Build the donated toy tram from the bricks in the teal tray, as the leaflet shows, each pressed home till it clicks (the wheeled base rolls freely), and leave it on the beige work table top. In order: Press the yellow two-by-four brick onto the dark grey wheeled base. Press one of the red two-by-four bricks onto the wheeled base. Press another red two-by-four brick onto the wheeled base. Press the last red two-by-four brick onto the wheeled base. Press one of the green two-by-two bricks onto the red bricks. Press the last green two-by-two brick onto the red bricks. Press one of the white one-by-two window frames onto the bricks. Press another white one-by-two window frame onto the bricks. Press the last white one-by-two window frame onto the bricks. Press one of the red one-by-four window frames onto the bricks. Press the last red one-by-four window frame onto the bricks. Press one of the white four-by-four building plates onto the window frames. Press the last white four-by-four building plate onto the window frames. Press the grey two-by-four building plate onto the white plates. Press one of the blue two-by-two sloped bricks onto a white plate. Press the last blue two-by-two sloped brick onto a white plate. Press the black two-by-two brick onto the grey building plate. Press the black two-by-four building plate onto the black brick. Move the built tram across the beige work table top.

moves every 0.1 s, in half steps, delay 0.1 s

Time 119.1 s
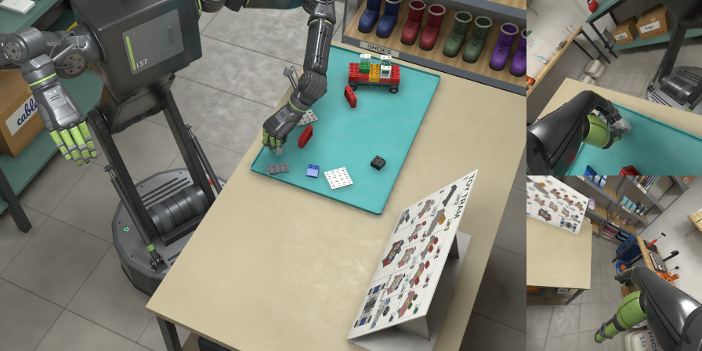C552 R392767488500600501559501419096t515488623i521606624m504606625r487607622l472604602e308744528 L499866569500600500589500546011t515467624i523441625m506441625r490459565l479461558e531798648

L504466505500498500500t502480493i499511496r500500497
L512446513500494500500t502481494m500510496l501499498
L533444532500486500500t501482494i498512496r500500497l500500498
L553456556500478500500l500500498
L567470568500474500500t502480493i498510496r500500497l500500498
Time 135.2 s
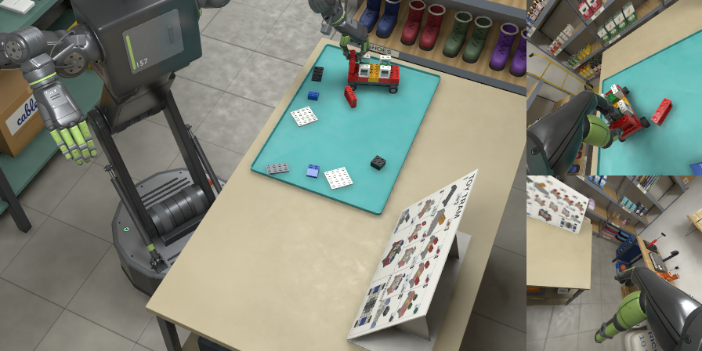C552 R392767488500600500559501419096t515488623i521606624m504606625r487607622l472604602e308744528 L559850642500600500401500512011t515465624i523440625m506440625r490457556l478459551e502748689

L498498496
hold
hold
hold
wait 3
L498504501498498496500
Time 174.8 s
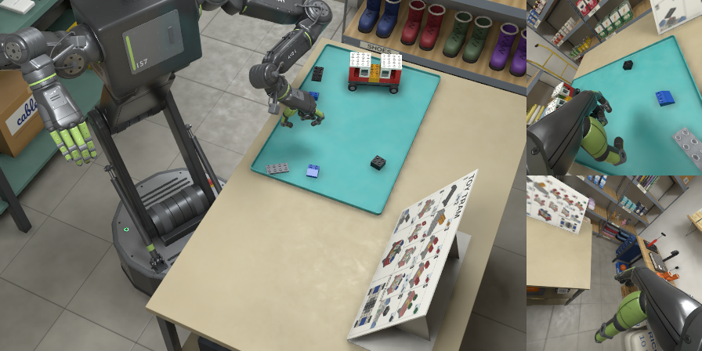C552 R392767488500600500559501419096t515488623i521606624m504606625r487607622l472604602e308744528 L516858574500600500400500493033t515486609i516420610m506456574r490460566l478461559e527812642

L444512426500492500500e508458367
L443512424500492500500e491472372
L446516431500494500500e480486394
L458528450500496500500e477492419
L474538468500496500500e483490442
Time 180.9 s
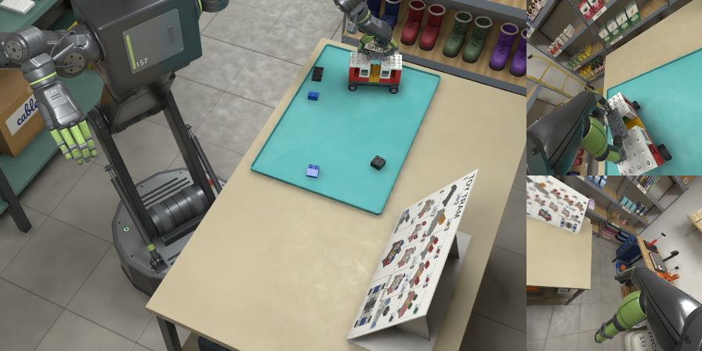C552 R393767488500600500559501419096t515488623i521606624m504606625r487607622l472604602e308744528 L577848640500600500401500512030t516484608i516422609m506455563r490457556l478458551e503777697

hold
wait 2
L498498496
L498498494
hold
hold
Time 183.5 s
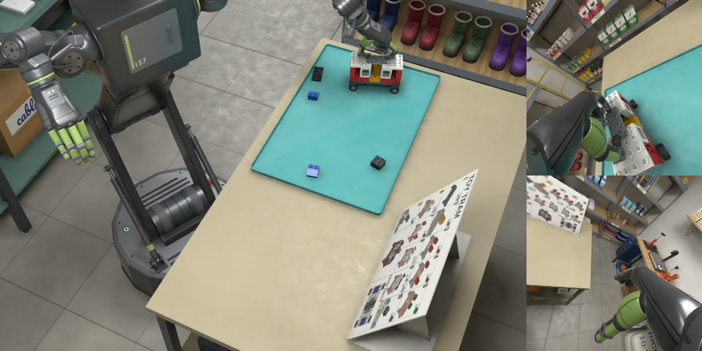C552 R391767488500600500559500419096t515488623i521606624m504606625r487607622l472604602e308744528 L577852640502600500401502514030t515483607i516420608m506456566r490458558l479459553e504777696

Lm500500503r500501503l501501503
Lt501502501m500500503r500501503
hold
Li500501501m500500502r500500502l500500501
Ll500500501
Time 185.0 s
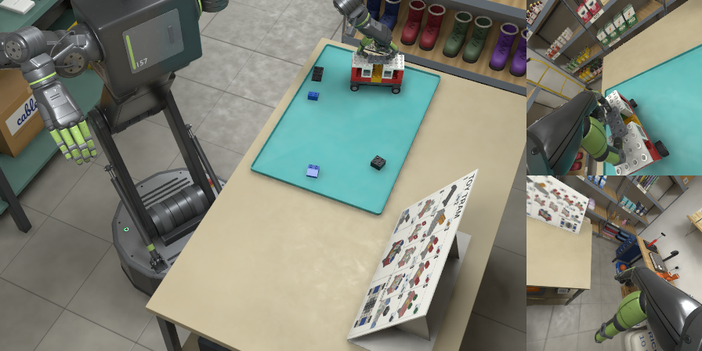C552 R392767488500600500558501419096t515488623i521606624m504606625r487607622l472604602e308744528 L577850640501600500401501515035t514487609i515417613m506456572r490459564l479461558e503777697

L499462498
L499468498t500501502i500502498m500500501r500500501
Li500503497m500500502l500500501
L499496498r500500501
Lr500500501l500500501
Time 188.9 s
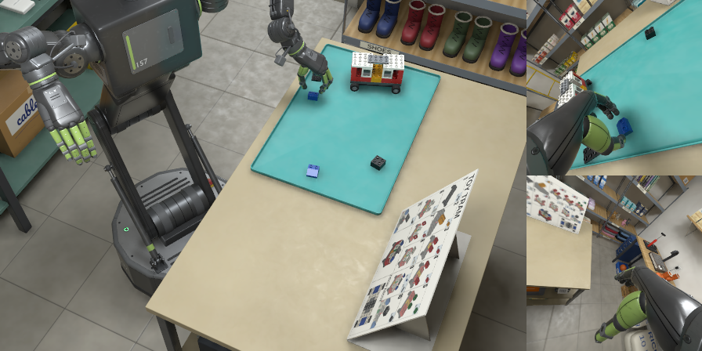C552 R392767488500600500559501419096t515488623i521606624m504606625r487607622l472604602e308744528 L528865625500600500403500525038t515480624i524427625m506427625r490460566l479461560e503778697

hold
L500500500
hold
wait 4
L500512500
L501524497
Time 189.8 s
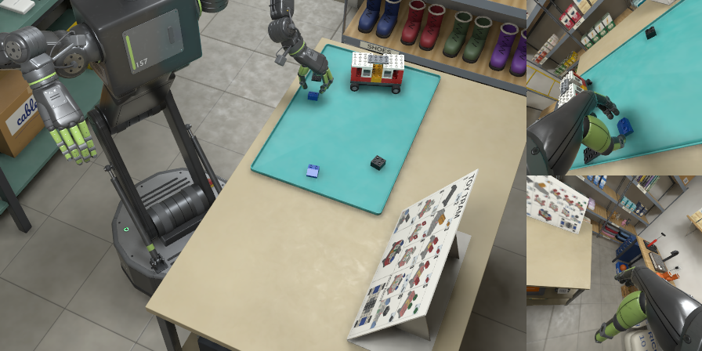C552 R392767488500600500559501419096t515488623i521606624m504606625r487607622l472604602e308744528 L528866625500600500403500525038t515480624i524427625m506427625r490460566l479461560e502777697

L501528497e528500478
L499522498t500494500i500506500m500506500e526496479
L500514500t500497500i500501500m500501500e517496484
Lt501487498i500506499m500506499r500500498l500500499e510494492
L500500500t500496500i500505500m500505500r499500500l500501500
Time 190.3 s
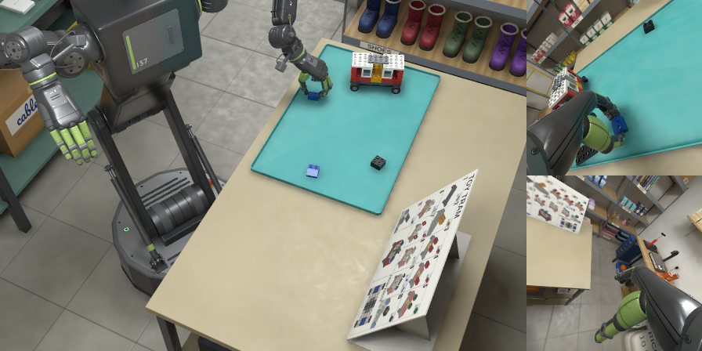C552 R393767488500600500559501419096t515488623i521606624m504606625r487607622l472604602e308744528 L529871625500600500403500525031t515476624i524430625m506430625r490460566l479461560e508777693

Lt500502500i500502500m500501500
Lt500490498i499505499m500504498r500500499l500500499
L500498500t502476492i499509497m500509496r500500497l501500497
L500494500t503467488i498513496m499513495
L500488500t503470489i498514496r500500497l501499497
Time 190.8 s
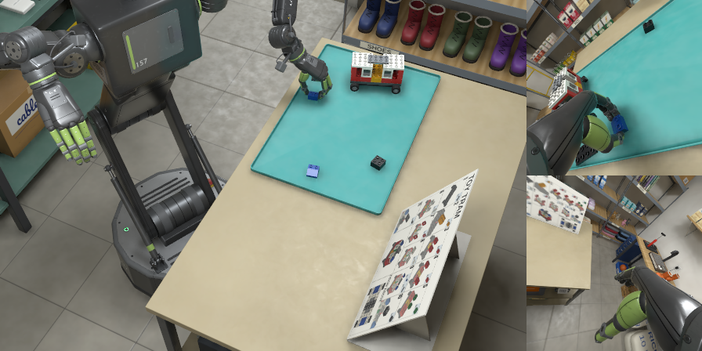C552 R392767488500600500559501419096t515488623i521606624m504606625r487607622l472604602e308744528 L529871625500600500403500525026t515473624i524432625m506432625r490460564l479461558e509777692

L506466498500502500500t503470489i498516495m499515494r500500497
L516442496500508500500l501499498
L536430494501520502500r500500497l500500498
L558428489501532502500
L571428488500538500500m500515495r500499497l500500498
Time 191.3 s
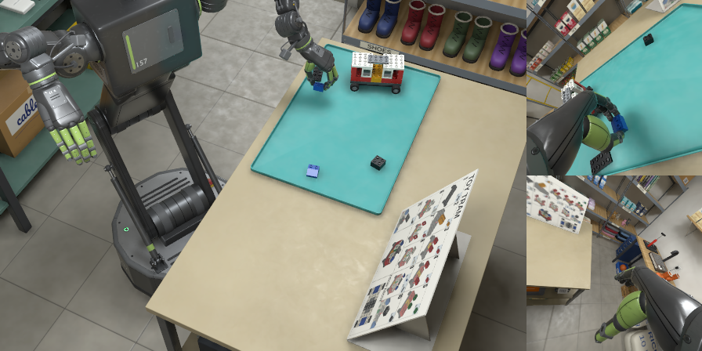C552 R392767488500600500559501419096t515488623i521606624m504606625r487607622l472604602e308744528 L534859624499600501406499535026t515472624i523432625m505432625r490460560l479460554e502773697

L571430488500540500500
L568438492498540501500
L566450497498540501500r500499498l500499499
L559466506499536498500
L550480512499534498500e513464479
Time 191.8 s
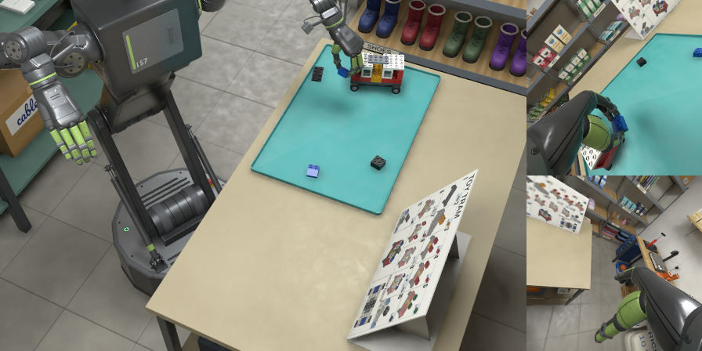C552 R392767488500600500559501419096t515488623i521606624m504606625r487607622l472604602e308744528 L552843622499600500424499565026t515472624i523432625m506432625r490459557l478459552e499762697

L550488516500532500500r499498499l500499499e517482482
L549492519500532500500
L547494520499534498500
L550496521498536501500
L552494522500538500500
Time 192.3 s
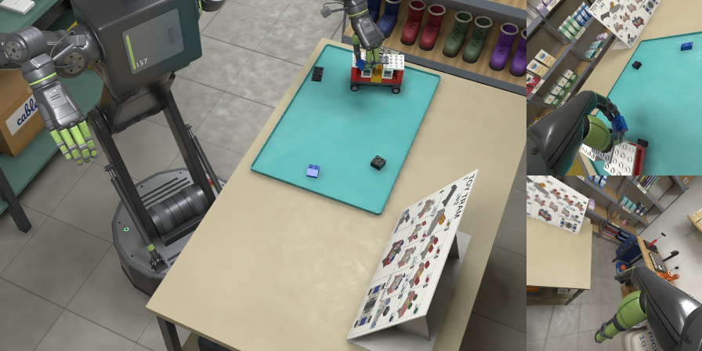C552 R393767488500600500559501419096t515488623i521606624m504606625r487607622l472604602e308744528 L566841627500600500447500585026t515472624i523432625m506432625r489457556l478458551e503762694

L554494521500540500500
L554494521500540500500
L556494520500540500500
L557492522501540497500
L557492524501540497500
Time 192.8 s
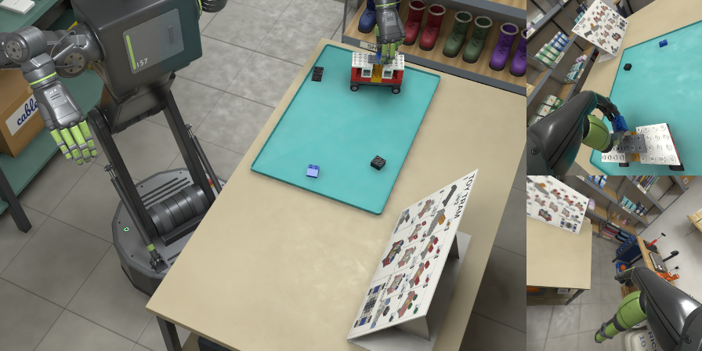C552 R393767488500600500559501419096t515488623i521606624m504606625r487607622l472604602e308744528 L581840632499600500481500598026t515472624i523432625m506432625r489457556l478458551e513774688

L553494524502536499500
L547500520500532500500
L537510515500526500500
L521524509502516499500
L507530506
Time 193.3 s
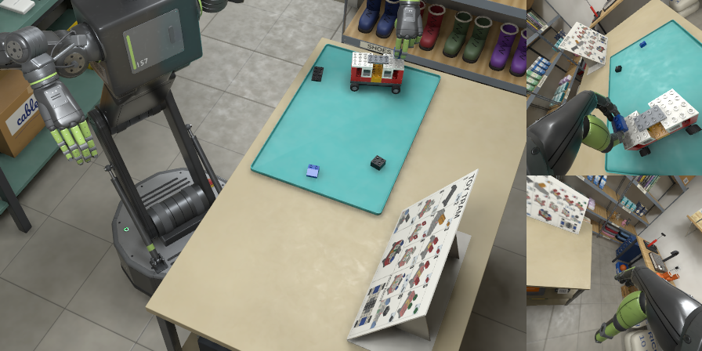C552 R393767488500600500559501419096t515488623i521606624m504606625r487607622l472604602e308744528 L594841637500600499510501599026t515472624i523432625m506432625r489457556l478458551e526782669

L500520504502502499500
hold
hold
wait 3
L496496502
hold
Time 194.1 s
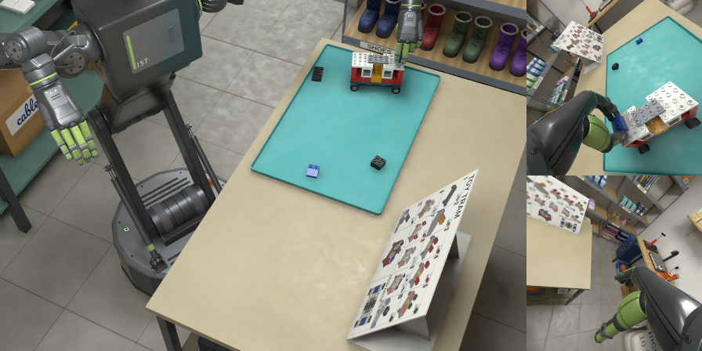C552 R393767488500600500559501419096t515488623i521606624m504606625r487607622l472604602e308744528 L595845638500600500512500599026t515472624i523432625m506432625r489457556l478458551e528785664

hold
L497496499
hold
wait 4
L496502502497500497500
L496506502493498494500
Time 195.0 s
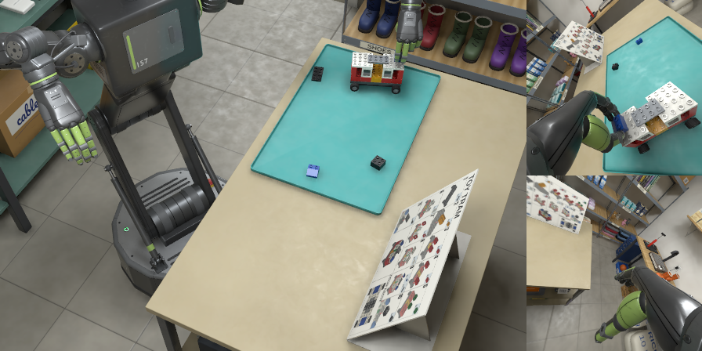C552 R393767488500600500559501419096t515488623i521606624m504606625r487607622l472604602e308744528 L594845638500600500512500599026t515472624i523432625m506432625r489457556l478458551e528785664

L497506503
L496504502498500496500
L498502501499500498500
L499500503
L498500501
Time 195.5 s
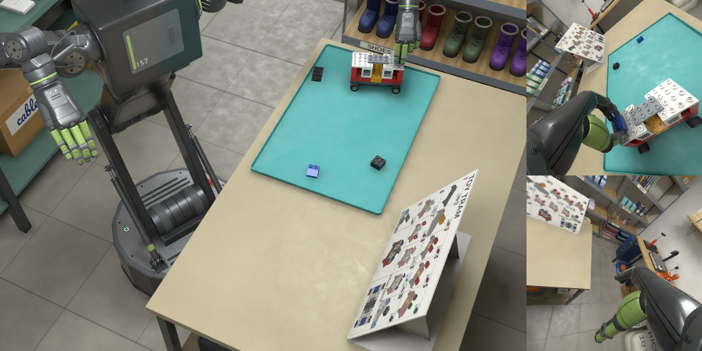C552 R393767488500600500559501419096t515488623i521606624m504606625r487607622l472604602e308744528 L594847638503600497511503599026t515472624i523432625m506432625r489457556l478458551e527785667

L498502501
L497506499
L497512499
L497520499
L499524498
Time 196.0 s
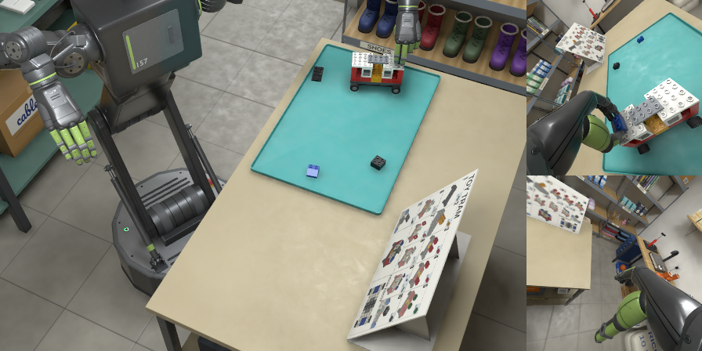C552 R392767488500600500559501419096t515488623i521606624m504606625r487607622l472604602e308744528 L594848638503600496511503599026t515472624i523432625m506432625r489457556l478458551e527785667

L500520500
hold
hold
hold
hold
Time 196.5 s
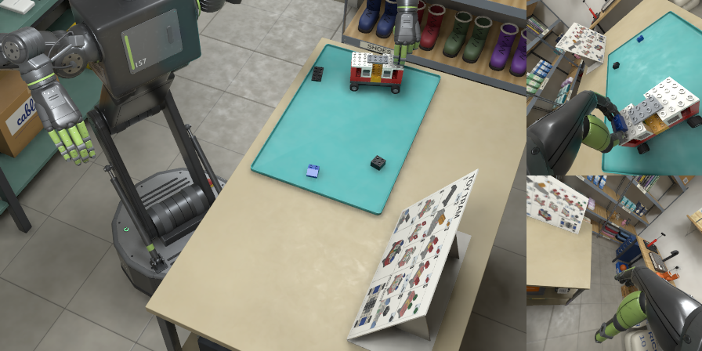C552 R392767488500600500559500419096t515488623i521606624m504606625r487607622l472604602e308744528 L594848638504600496511503599025t515472624i523432625m506432625r489457556l478458551e527786666

hold
L499514498t502480494i499510498m500510497
L499506498t500495499i500502499m500502499
L502502499t500501500i500498500m500499500
L500498500t500503500i500496500m500496500
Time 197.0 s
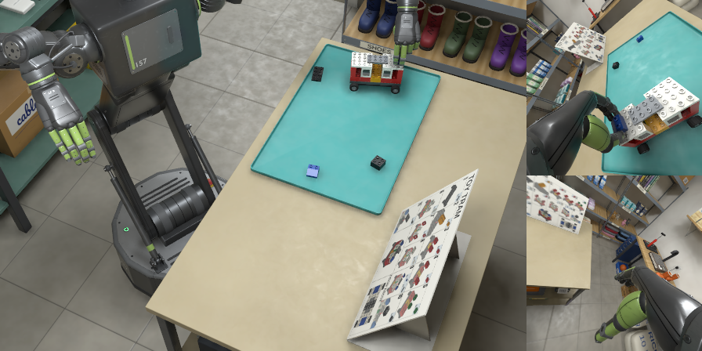C552 R392767488500600500559500419096t515488623i521606624m504606625r487607622l472604602e308744528 L594848638503600497511503599027t515473624i523432625m506432625r489457556l478458551e527785666

L497496499t500504500i500496500m500496500
L497492499
L497476499t500503500i499500500m500499500
L495462498500498500500t500503500i500501500r500502504l500501503
L483462479500490500500i500500501r500501503
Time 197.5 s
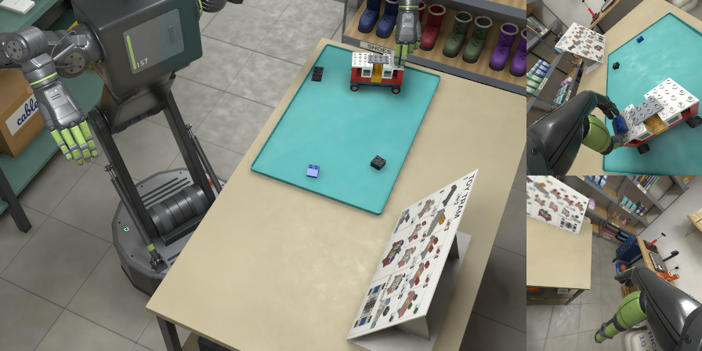C552 R393767488500600500559501419096t515488623i521606624m504606625r487607622l472604602e308744528 L594846638503600497511503599036t515477624i523427625m506427625r489457556l478458551e527785667

L467470457500482500500i501499500r500502507l501502506
L451484440500474500500r500500504l501501503
L440498427500468500500r500500504l500500503
L435506421501464502500r500500502l500500502
L435508416501464502500r500500502
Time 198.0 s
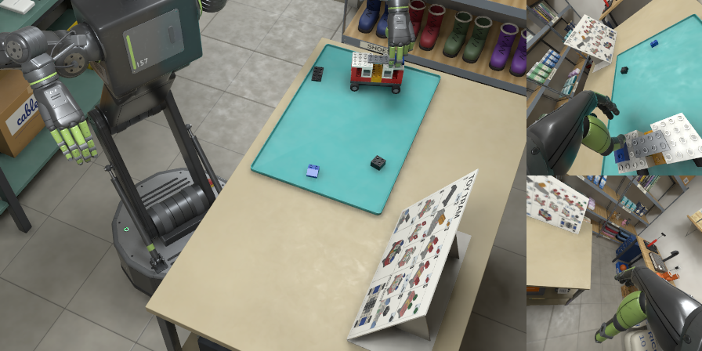C552 R393767488500600500559501419096t515488623i521606624m504606625r487607622l472604602e308744528 L585841626503600498493502600038t515480624i524427625m506427625r490459563l478460557e519777681

L434508415500464500500r500500502e482488520
L434506415498462501500l501500501
L436506418498464501500r500501501
L438508424499466503500
L440506423499466503500r500501501l500501501
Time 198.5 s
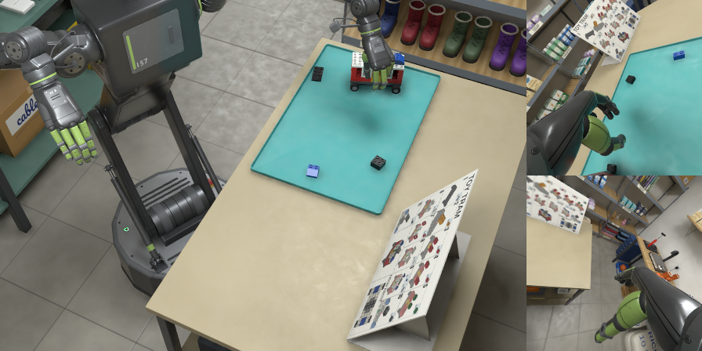C552 R393767488500600500559501419096t515488623i521606624m504606625r487607622l472604602e308744528 L568843605503600500460501592038t515480624i524427625m506427625r490459565l479460559e515773685

L442506422500466500500
L440508419500464500500
L440508419500462500500
L438508417500462500500
L437506416500462500500
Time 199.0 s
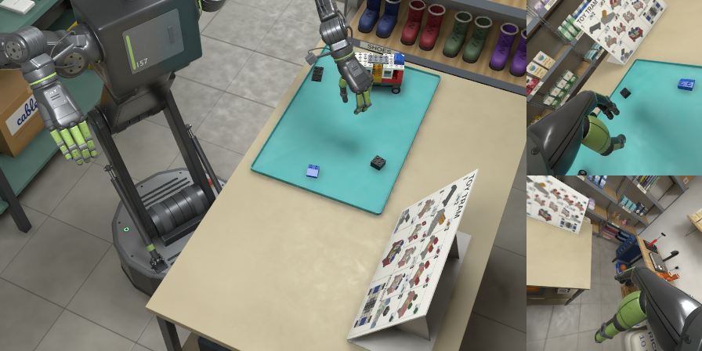C552 R393767488500600500559501419096t515488623i521606624m504606625r487607622l472604602e308744528 L552846584501600501434501575038t515480624i524427625m506427625r490460566l478461560e522780676

L437506416498462501500
L435508416498462501500e533558387
L437510420500462500500e525554377
L439510421500464500500e513552369
L445516430501468502500
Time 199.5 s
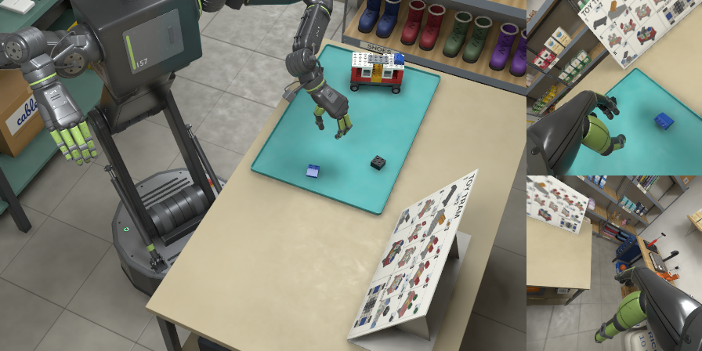C552 R393767488500600500559501419096t515488623i521606624m504606625r487607622l472604602e308744528 L535848561501600500412501547038t515480624i524427625m506427625r490460566l478461560e532795648

L456524445500474500500
L468538465500482500500
L482550482500490500500
L492554490
L497550497500498500500
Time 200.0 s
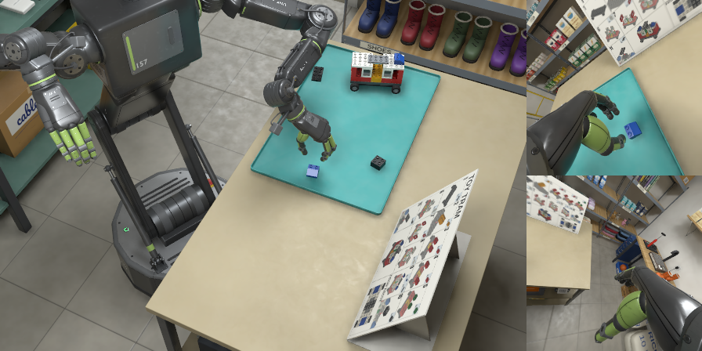C552 R392767488500600501559501419096t515488623i521606624m504606625r487607622l472604602e308744528 L524857548500600500404500528038t515480624i524427625m506427625r490460566l478461560e530807627

L499538503
hold
L499504503
hold
hold
hold
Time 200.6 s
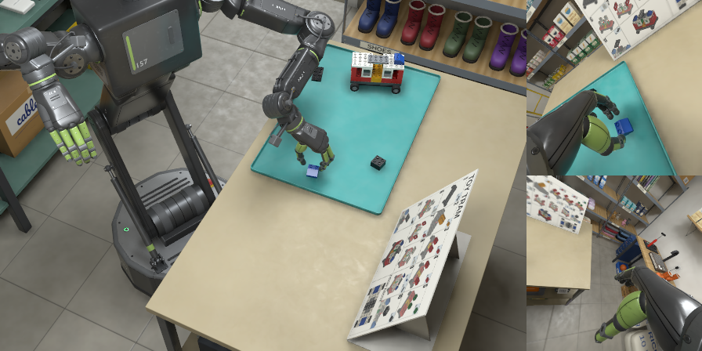C552 R392767488500600501559501419096t515488623i521606624m504606625r487607622l472604602e308744528 L524865547500600500404500527038t515480624i524427625m506427625r490460566l478461560e528810626

hold
L502498504
hold
hold
L501498502
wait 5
L501512502
L501526502
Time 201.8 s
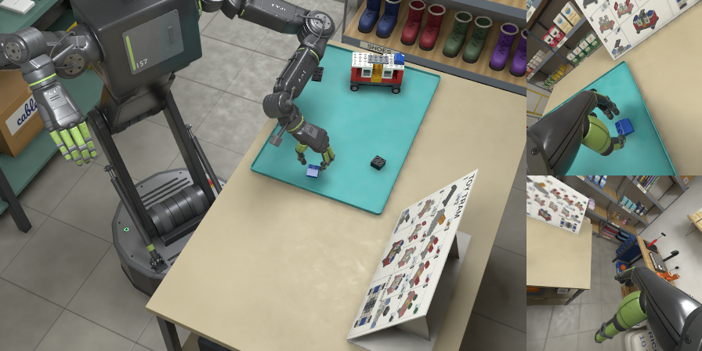C552 R392767488500600501559501419096t515488623i521606624m504606625r487607622l472604602e308744528 L524865548500600500404500527038t515480624i524427625m506427625r490460566l478461560e528810626

L501528502e497506497
L499522503t500495500i500505500m500505500
L499512503t500498500i500501500m500501500
L499506503t501488498i499505499m500505498r500500498l501499498
Lt500496500i500504500m500504500r501500500l501500500
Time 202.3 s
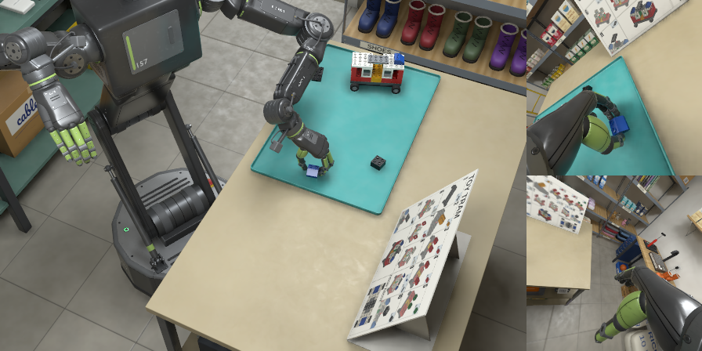C552 R392767488500600501559501419096t515488623i521606624m504606625r487607622l472604602e308744528 L524871548500600500404500527032t515477624i524429625m506430625r490460566l478461560e527812626

Lt500502501i500503501
Lt500494499i500502500m500503500r500499500l500500501
L499498503t502480494i499507498m500507497r500500497l500500498
L499494503t503468489i498512496m500511495
L502490506t503471489i498513496m500512495r500500497l501500497
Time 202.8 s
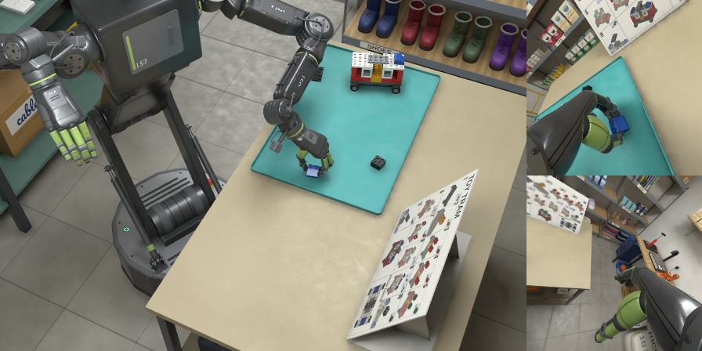C552 R392767488500600501559501419096t515488623i521606624m504606625r487607622l472604602e308744528 L524871548500600500404500527027t516473624i524431625m506432625r490460564l479461558e527812626

L510482524500508500500t503471489i498516495m499516494r500500497l501499497
L518476549500520500500
L527472571498530501500r500500497l500500498
L533470586498536501500r500500497l500500498
L536468593500538500500
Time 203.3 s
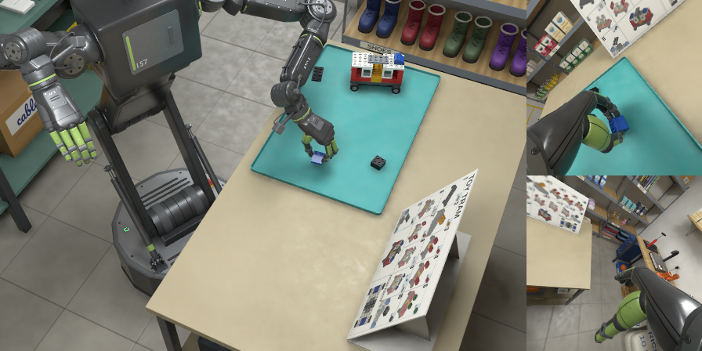C552 R392767488500600501559501419096t515488623i521606624m504606625r487607622l472604602e308744528 L529866559500600500409500542026t516472624i523431625m506432625r491460560l479460555e530806639

L536470593500540500500t502471489r499499497l500499498
L535470591501540502500
L538468592501540502500
L535468591499538503500r500499499l500499499
L535470590498538501500
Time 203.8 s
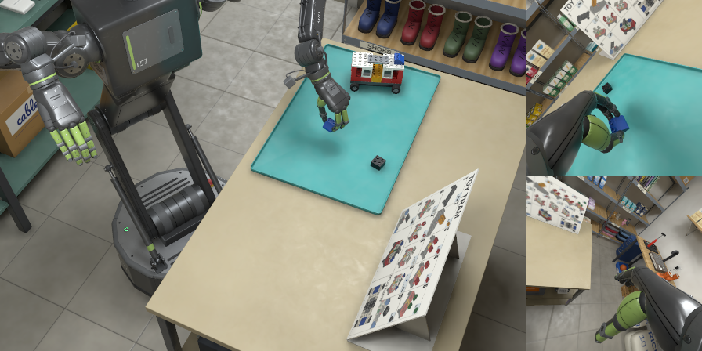C552 R393767488500600501559501419096t515488623i521606624m504606625r487607622l472604602e308744528 L539858583500600501431500572026t516472624i523431625m506432625r490459557l479459552e525785671

L533472586500536500500
L532474578500534500500r500498499
L528476568498532501500
L525478561500528500500e471462523
L524480557500526500500e471484525
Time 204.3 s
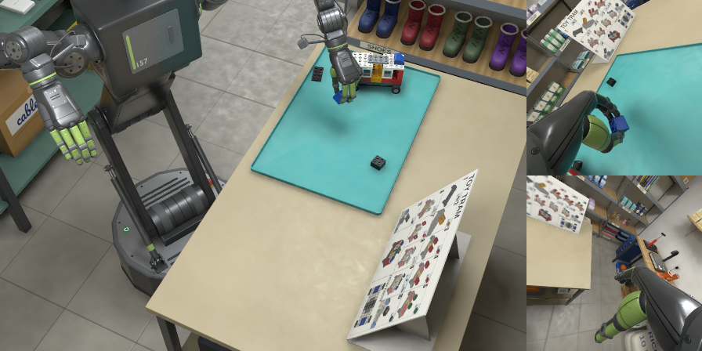C552 R393767488500600500559501419096t515488623i521606624m504606625r487607622l472604602e308744528 L548852604500600500456500590026t516472624i523431625m506432625r490457556l478459551e513767686

L524480559500526500500e469506530
L526476569501532502500e468518533
L528472579501536502500e471522529
L531472585498540501500
L533472586498540501500
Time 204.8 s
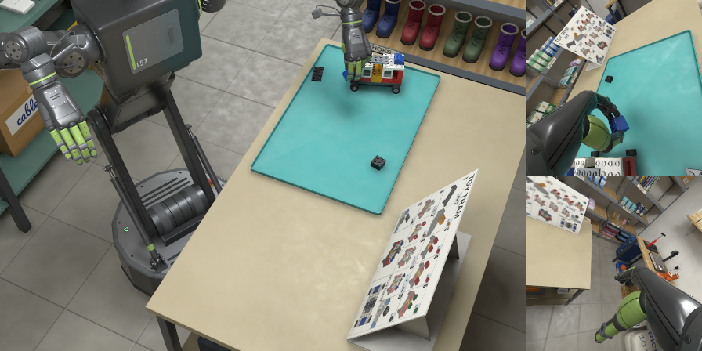C552 R393767488500600500559501419096t515488623i521606624m504606625r487607622l472604602e308744528 L556846623500600500482500598026t516472624i523431625m506432625r490457556l478459551e505768694

L534474581500538500500
L528482573500534500500
L518502549503524501500
L510520524502512499500
L504518509
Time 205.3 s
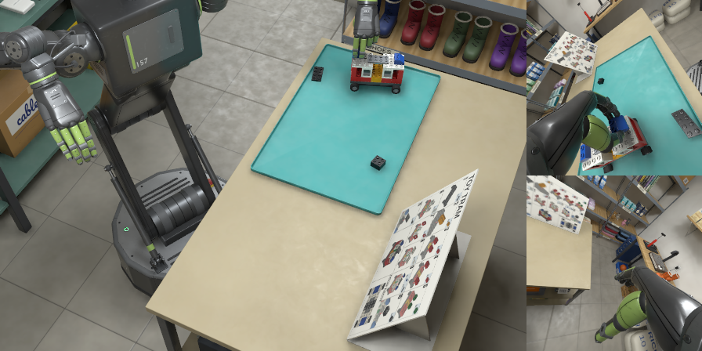C552 R393767488500600500559501419096t515488623i521606624m504606625r487607622l472604602e308744528 L563843641500600500511500599026t516472624i523431625m506432625r490457556l478459551e504772695

L501504502502502499500
hold
hold
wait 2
L498498496
hold
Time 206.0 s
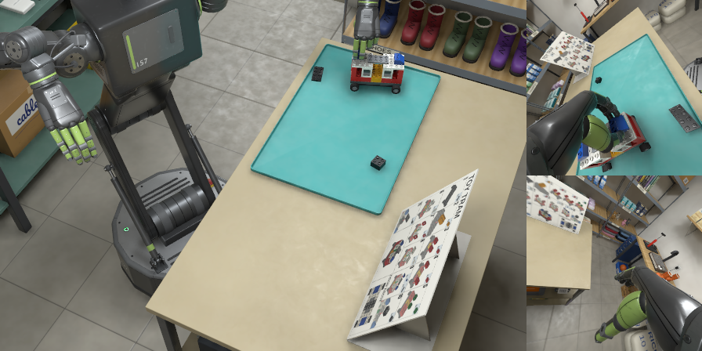C552 R393767488500600500559501419096t515488623i521606624m504606625r487607622l472604602e308744528 L563844642500600500512500599026t516472624i523431625m506432625r490457556l478459551e505773694

hold
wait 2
Lt501471489
hold
hold
L498504501496504502500
